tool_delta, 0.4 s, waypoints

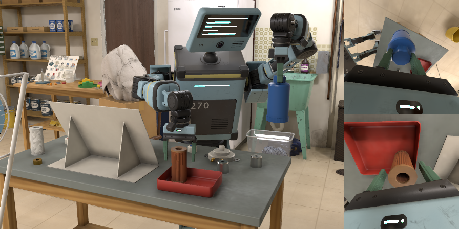R 23 461 1321, -1 100 -1, -99 -1 16, 88. L 410 197 1469, 1 100 0, -24 0 -97, 47. Base. Camera 554, 0 22 97, 100 1 0

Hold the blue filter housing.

R500501469 L500500499500500500486 B500500500
